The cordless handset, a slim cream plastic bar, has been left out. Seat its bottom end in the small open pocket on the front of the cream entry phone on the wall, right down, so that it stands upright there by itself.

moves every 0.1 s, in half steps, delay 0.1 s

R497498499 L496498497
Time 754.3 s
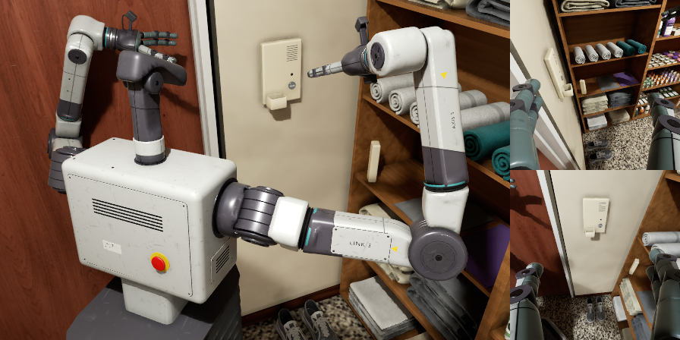C532 R548583488481540590596489525126t500425646i512574647m488574647e581646406 L438590557596526514512512401126t500575645i512426647m488426647e344663555

R502508513502504504500t500506500i500494500m500494500 L485500492499500498500
R510526533502508508500t500512500i500489500m500489500 L466504486496500497500
R520542557504512512500t500511500i500489500m500489500 L446510478494500496500
R525552572504516516500t500509499i500490499m500490499 L435512473493500495500
R526554579504518516500t500507500i500489500m500489500 L431514470493500495500
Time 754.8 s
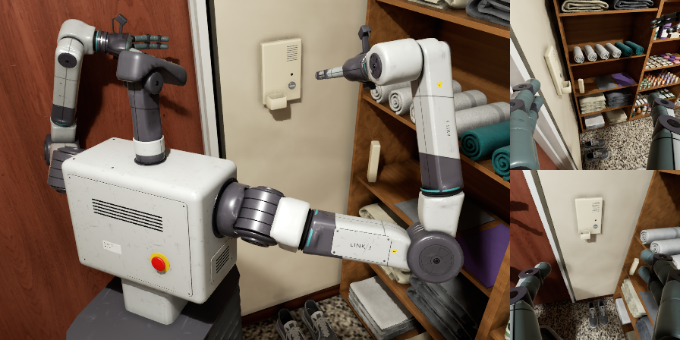C532 R551590497484537592598495519108t500437646i512562647m488562647e582652410 L431592554596524514512508401126t500575645i512426647m488426647e341666553

R528554582504520516500t500506500i500489500m500489500 L428514469493500495500
R528550582503520514500t500506500i500490500m500490500 L427514467492500497500e503540485
R527550585500520513500t500506500i500496500m500496500 L427514467491500496500
R528550587500522513500t500507500i500497500m500497500 L427514467491500496500
R527550589499524512500t500500501i500497500m500497500 L428514469491500496500
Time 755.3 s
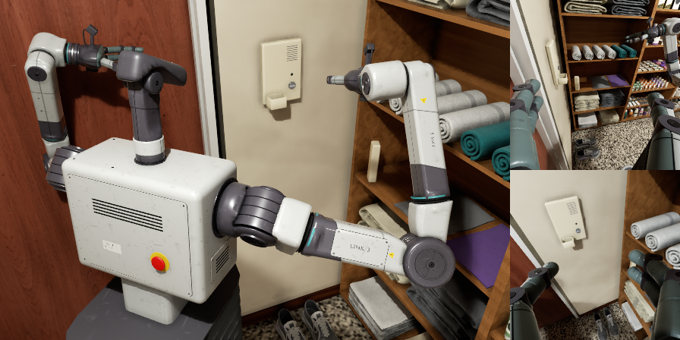C532 R560604519495534594600509502086t500446646i512549647m488549647e581662415 L412596547597520513513501401126t500575645i512426647m488426647e340677548

R525546588496524511500t500510500i500487499m500487499e508460494 L428514469494502496500
R526544586495526512500t500502500i500499500m500499500e510454511 L428514469494502496500
R525544584494528510500t500506499i500497500m500497500e509478549 L431514470493500495500e485522474
R523538580493528508500t500499499i500505500m500505500 L436512472491500496500e477518472
R517532572492524506500i500504500m500504500 L443510475e477514473
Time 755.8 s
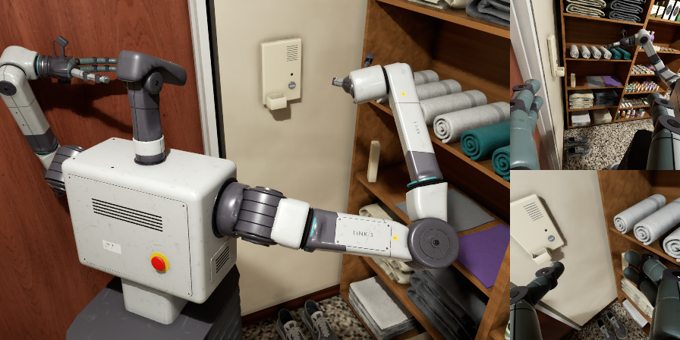C532 R568617542513538592596518479073t500453646i512544647m488544647e582655418 L394600540598516512514493401126t500575645i512426647m488426647e341685544

R513524561492522506500 L452508480495502498500e477512473
R508514538496514504500i500502500m500502500 L469504484e479510477
R503504514498506501500 L486500489e489506488
L496496493500500500500
R500498496
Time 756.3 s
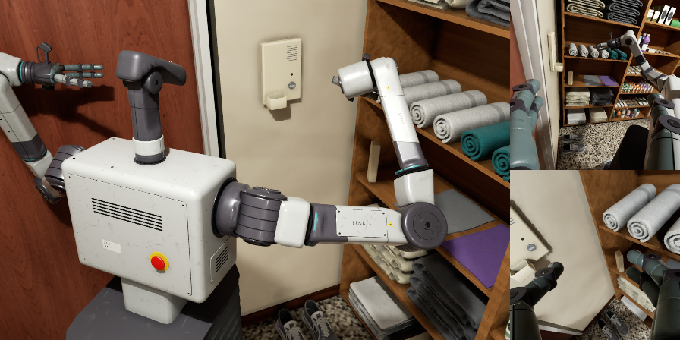C532 R571622553523543587592520466078t500452645i512547647m488547647e583657434 L386602537598515511513490401126t500575645i512426647m488426647e336688538

hold
hold
hold
R500494496 L499496498
hold
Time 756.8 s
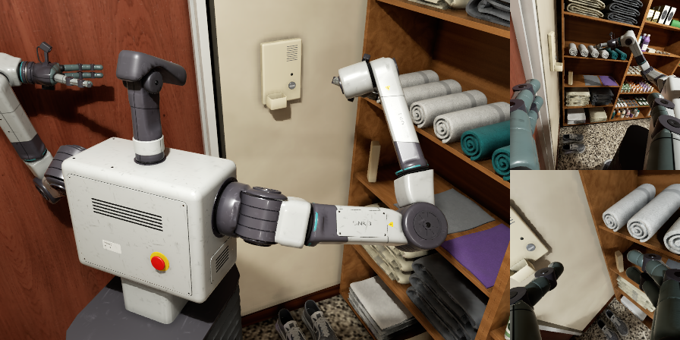C532 R571622553523543587592520466078t500452645i512547647m488547647e583657434 L386602537598515511513489401126t500575645i512426647m488426647e336688538

hold
R499498498
hold
hold
R499506498e501506502 L499506498e489510492
R500520500e504516500 L500518500e481524485
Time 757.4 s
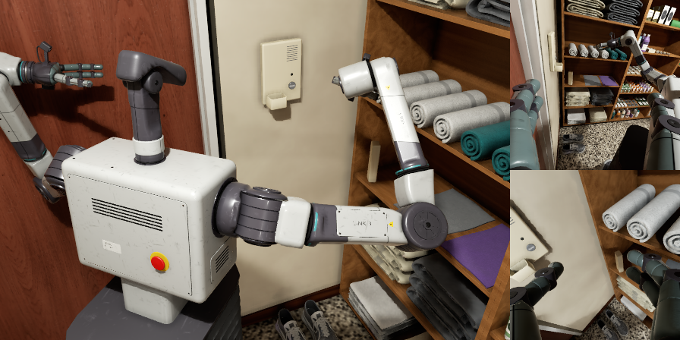C532 R571622553523543587592520466078t500452645i512547647m488547647e583657434 L386602537598515511513490401126t500575645i512426647m488426647e336687538

R500536500498500501500e508528503 L501532502e478536487
R501546502e508538503 L501542502e482546491
R501556502e508544498 L501554502498500501500e490556494
R500550500e507542496 L500550500e495552498
R500542496e509540500 L501544497e495546503
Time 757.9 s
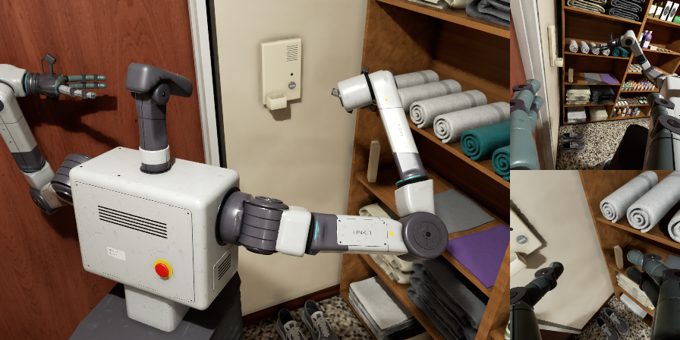C532 R571633554523544587592520466078t500452645i512547647m488547647e584664433 L386612538598516511513489401126t500575645i512426647m488426647e332698535

R500538496e508542507 L500540496e492542506
R501540497e509546509 L499540498e493544508
R499542498e507546510 L499540498e493544508
R499544498e509546509 L499542498e494544510
R499540498500500500500e508546512 L498540496e492544511
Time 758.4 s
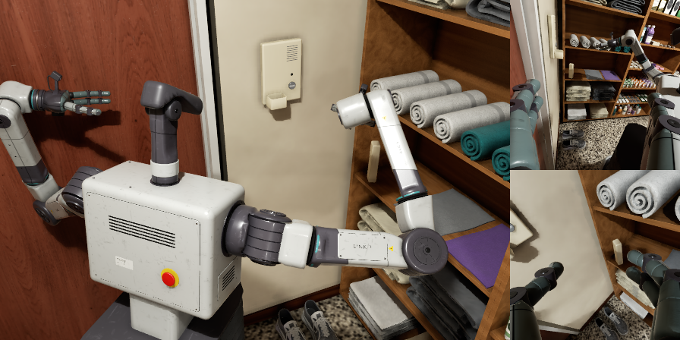C532 R572645554523544587592520466078t500452645i512547647m488547647e586676433 L387624538598516511513489402126t500575645i512426647m488426647e330709536

R500538496e509548513 L498540496e493542513
R498538496e509548513 L498540496e493542513
R498538496e508546512 L498538496e494542514
R498538496e509548513 L500540496e494544514
R499536494e509548513 L499538494e494542514
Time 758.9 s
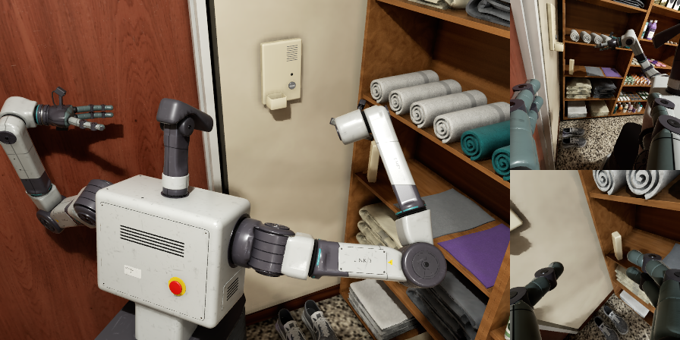C532 R571656554523544587592520466078t500452645i512547647m488547647e589687435 L386635538598516511513489402126t500575645i512426647m488426647e328720540

R499530494e510548515 L498534492e492536515
R498518492502500499500e510546524 L497522490502502499500e488526515
R496502493e507526519 L495508491e489512510
R496494493502500499500e502506508 L496500493502500499500
Re500498500
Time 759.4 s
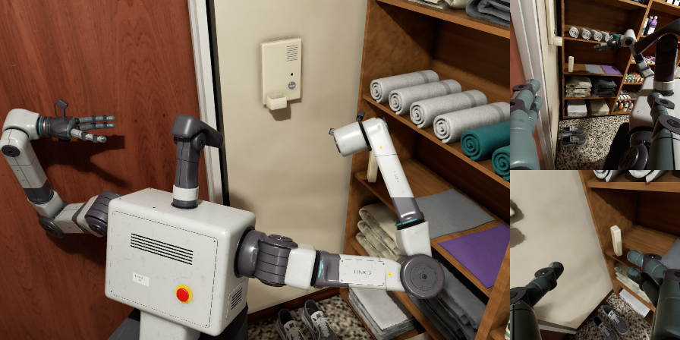C532 R571663553523543587592520466078t500452645i512547647m488547647e591698439 L386642537598516511513489401126t500575645i512426647m488426647e326727544

hold
hold
R503504505498502501500t500501500i500499500m500499500
R507514523496512502500t500505500i500495500m500495500
R512526546494522501500
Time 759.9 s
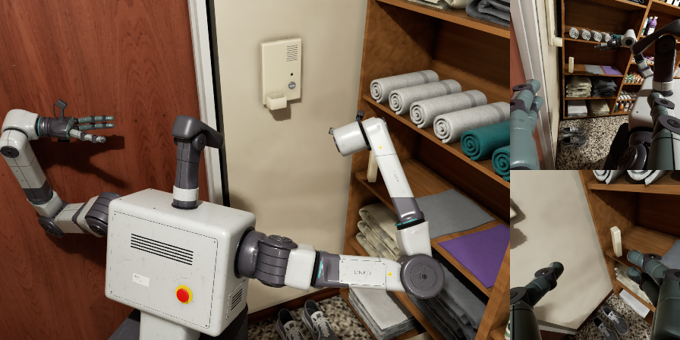C532 R571662553523543587592520466078t500452645i512547647m488547647e591698439 L386642537598515511513490401126t500575645i512426647m488426647e326727544

R516538568489530501500t500507500i500495500m500495500
R521544581487534502500t500501500i500498500m500498500
R521548586487538502500t500507500i500494500m500494500
R521550586487538500500t500499500i500499500m500499500
R521550586487540500500i500501500m500501500
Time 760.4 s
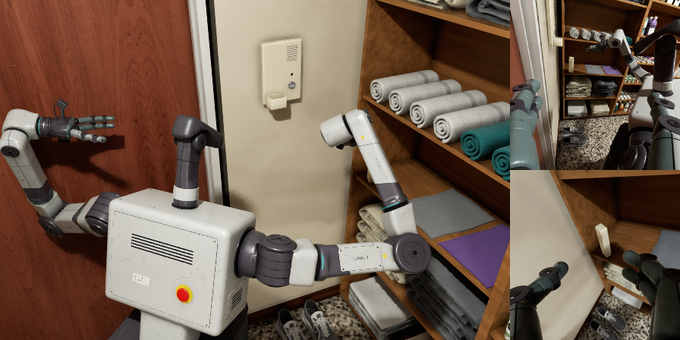C532 R577672570543551574579518442066t500459645i512541647m488541647e590700463 L386642537598515511513490401126t500575645i512426647m488426647e326727544

R522552583488540499500e467478591
R520552584490538498500e468456579
R523552585489538496500e465444576
R525554584489538496500e456444581
R526554583491538496500e444444584 L501498497
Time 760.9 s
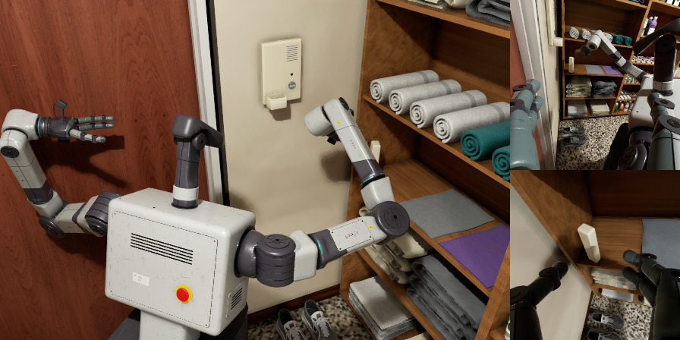C532 R583686592565558549555509417067t500457645i512542647m488542647e582692486 L386642537598515511513490401126t500575645i512426647m488426647e326727543

R525550581493536495500e433444585
R525546577494534496500e421448587
R522538565496528497500e417458580
R519530551496524497500e418468568
R512514528499514498500e445484541
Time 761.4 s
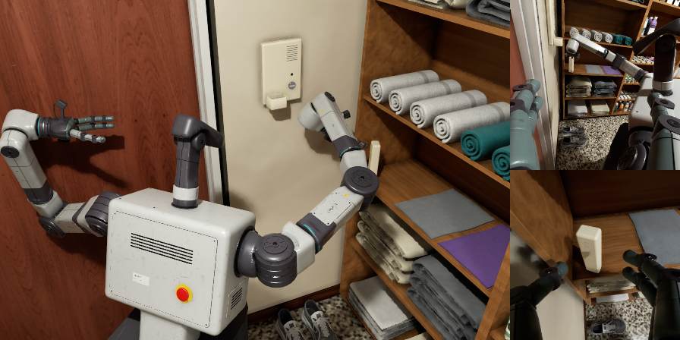C532 R590699612578558522526501404067t500457645i512542647m488542647e565678507 L386642537598515511513490401126t500575645i512426647m488426647e326727544

hold
hold
R503500496
hold
hold
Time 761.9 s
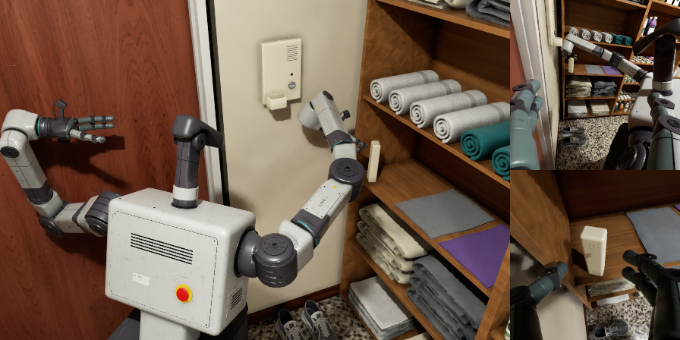C532 R591701615580558517520500402067t500457645i512542647m488542647e559676512 L386642537598515511513490401126t500575645i512426647m488426647e326727544

R522512495t500497500i500503500m500503500e500500500
R545526495500498500500t500496500i500504500m500504500e505502497
R560536499t500496500
R557538502
R552536505
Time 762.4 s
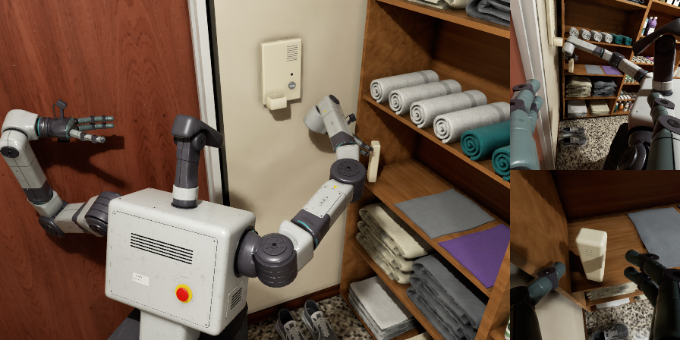C532 R598706616580557517521500402074t500454645i512545647m488545647e561676511 L386642537598515511513490401126t500575645i512426647m488426647e326727544

R541526506
R531520504
R522512500
R513506498
hold
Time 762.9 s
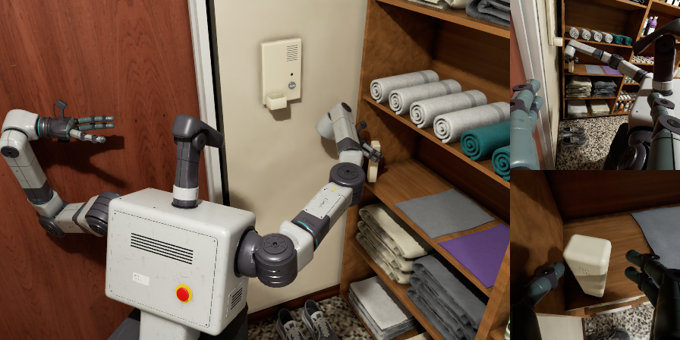C532 R608713618580558517521500402075t500453645i512545647m488545647e560680512 L386642537598515511513490401126t500575645i512426647m488426647e326727544

R501498497
Rt500503500i500497500m500497500
Rt500509500i500492500m500492500
Rt500512500i500488500m500488500
Rt500512500i500488500m500488500
Rt500512500i500488500m500488500
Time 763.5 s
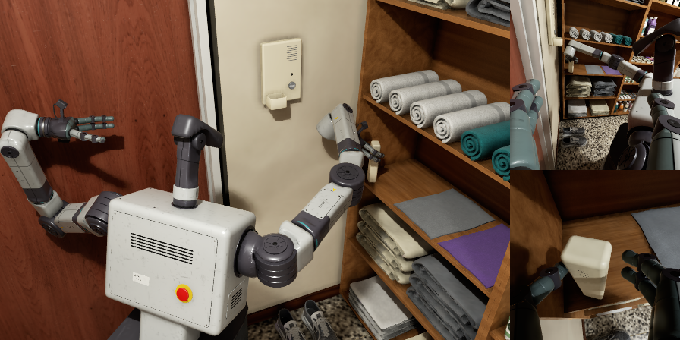C532 R609714618580558517521500402061t500460645i512539647m488539647e560680512 L386642537598515511513490401126t500575645i512426647m488426647e326727544

Rt500512500i500488500m500488500
Rt500504499i500497499m500497499
Rt500514496i500488497m500492498
Rt500525490i500480493m500484494
Rt500528489i500477493m500480494
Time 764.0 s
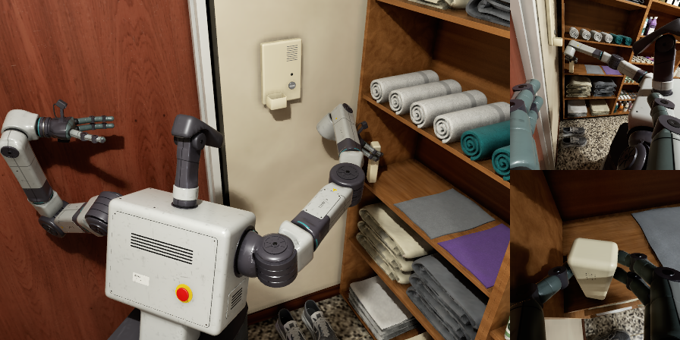C532 R609714618580558517521500402043t500469645i512531647m488528646e560680512 L386642537598515511513490401126t500575645i512426647m488426647e326727544

Rt500529489i500474492m500477493
R499496498
hold
R500496500
R500496500
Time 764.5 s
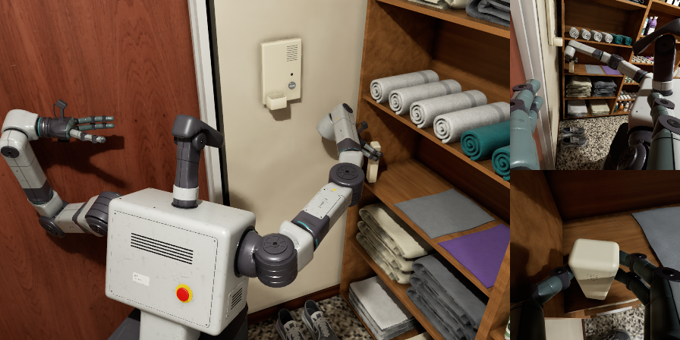C532 R609714618580558517521500402041t500471644i512530646m488528646e560680512 L386642537598515511513490401126t500575645i512426647m488426647e326727544

R498496501
R498498501
hold
hold
R500496496
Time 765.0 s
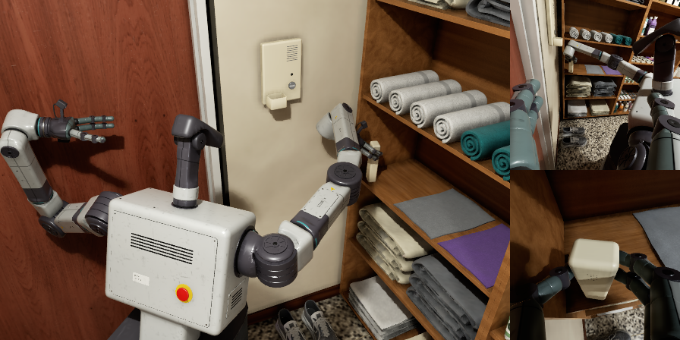C532 R609714619580558517521500402041t500471644i512530646m488528646e559680514 L386642537598515511513490401126t500575645i512426647m488426647e326727544

hold
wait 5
R501496493
hold
hold
R500496496
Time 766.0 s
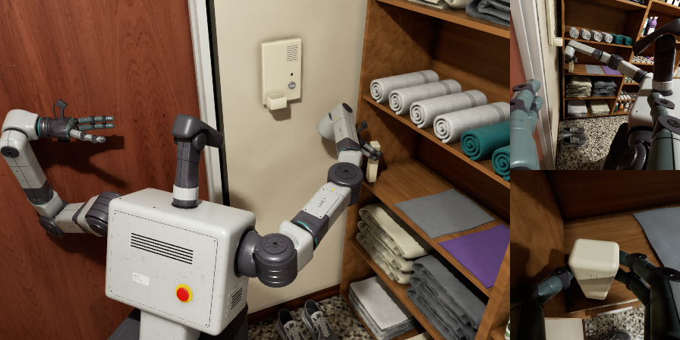C532 R609714619580558517521500402041t500471644i512530646m488528646e559680513 L386642537598515511513490401126t500575645i512426647m488426647e326727544

hold
R500492496
R497476495500498500500
R491456491500494500500
R477438489500484500500
R465428489498474501500
R456422489496466502500
